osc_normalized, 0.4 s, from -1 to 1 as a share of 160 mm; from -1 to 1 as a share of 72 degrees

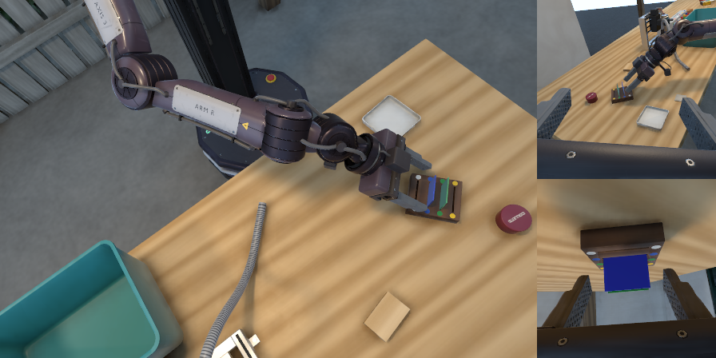R 758 -81 57, 67 43 -61, -54 84 1, 72. L 512 286 324, 49 -85 -21, -86 -43 -28, 110. Camera 809 -380 682, -38 16 -91, 67 73 -15

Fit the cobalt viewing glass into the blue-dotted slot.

[-0.239, -0.155, 0.325, 0.000, 0.000, 0.000, -1.00, -0.001, -0.002, 0.001, 0.000, 0.000, 0.000, -1.00]
